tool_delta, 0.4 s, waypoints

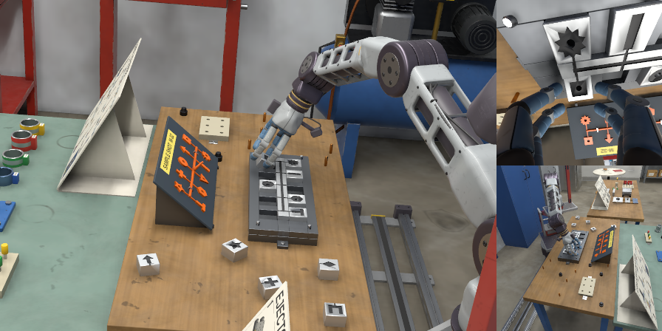R 111 907 1821, -45 89 -1, -11 -7 -99, 48, tips 19 -32 146, 18 32 146, -18 31 146, -18 -31 146. Base. Camera 967, 4 46 89, 100 -8 0

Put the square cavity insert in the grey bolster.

R500500501500500500489t500506500i500493500m500494500r500506500 B500500500
